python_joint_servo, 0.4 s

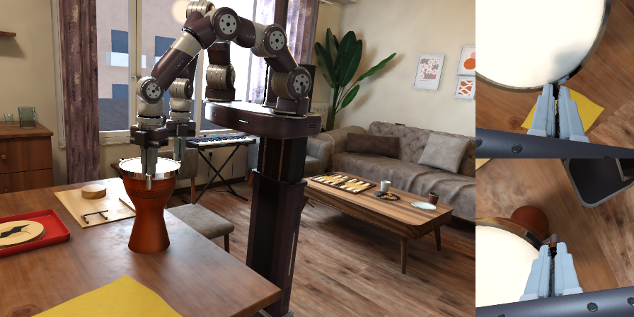R joints -31 22 38 98 0 21 -40, 360 -7 289, 1 1 -100, -95 32 0, 8. L joints -13 42 27 72 1 39 40, 513 83 290, -1 -1 -100, -47 88 -1, 8. Torso joints 885. Base. Camera 945 935 575, -65 -72 -24, -75 65 8
right.servo_j([-0.546, 0.392, 0.668, 1.708, 0.001, 0.364, -0.698])
right.gripper.move(0.008)
left.servo_j([-0.223, 0.726, 0.476, 1.253, 0.021, 0.689, 0.698])
left.gripper.move(0.008)
torso.move(0.885)
base.move(0.000, 0.000, 0.000)

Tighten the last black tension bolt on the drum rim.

right.servo_j([-0.541, 0.391, 0.665, 1.717, 0.023, 0.359, 0.185])
right.gripper.move(0.000)
left.servo_j([-0.224, 0.730, 0.477, 1.246, 0.017, 0.691, -0.208])
left.gripper.move(0.000)
